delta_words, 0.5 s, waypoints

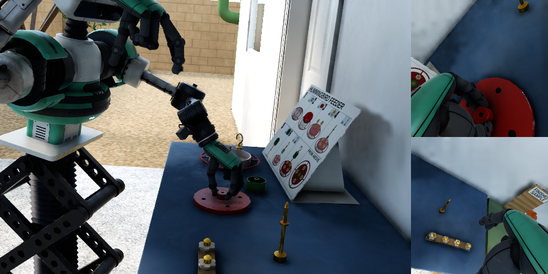R -99 80 723, 0 100 0, 96 0 -26, 96, tips 15 -12 123, 23 106 124, 6 106 125, -10 40 66, -21 39 60. L 75 436 1005, 0 100 0, -93 0 36, 21, tips 15 -27 125, 24 -61 125, 6 -63 125, -10 -40 66, -22 -39 59. Base. Camera 463, 2 27 96, 100 -7 0

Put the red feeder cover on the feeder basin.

R right 0 tipaway 0t500500500i499500500m499500500r500499500l500500500 L up 16 away 2 close 17t502482494i499510497m500508497r500500495l501499495 B500500500
